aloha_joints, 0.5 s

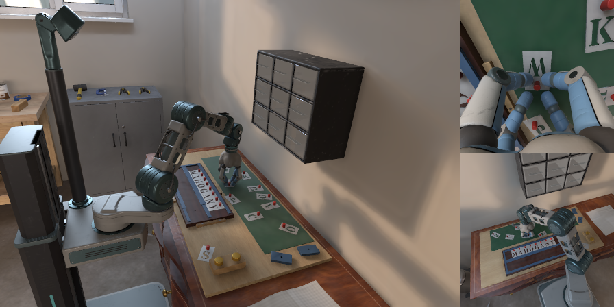R joints 20 -49 29 94 0 57 91, 582 150 41, 0 0 -100, 47 -88 0, 26, tips 0 -22 158, 23 0 157, 0 22 157, -23 0 158. Torso joints 511. Base. Camera 91 -989 775, 36 83 -43, 93 -37 4
[0.342, -0.852, 0.500, 1.636, -0.007, 1.002, 1.597, 0.16, 0.000, -0.022, 0.158, 0.023, 0.000, 0.157, 0.000, 0.022, 0.157, -0.023, 0.000, 0.158, 0.511, 0.000, 0.000, 0.000]

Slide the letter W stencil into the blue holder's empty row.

[0.345, -0.853, 0.506, 1.645, -0.007, 0.987, 1.595, 0.10, 0.000, -0.016, 0.158, 0.018, 0.000, 0.157, 0.000, 0.017, 0.157, -0.017, 0.000, 0.158, 0.511, 0.000, 0.000, 0.000]
